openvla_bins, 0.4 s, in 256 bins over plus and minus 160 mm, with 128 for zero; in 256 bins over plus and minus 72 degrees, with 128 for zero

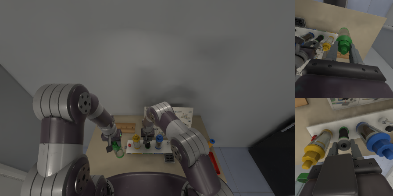R 3 320 892, 0 72 70, 100 0 0, 42. L -188 267 676, 0 72 70, -100 0 1, 37. Base. Camera 1015, 0 -71 -70

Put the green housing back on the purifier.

128 128 129 128 128 128 143 128 128 128 128 128 128 72 128 128 128
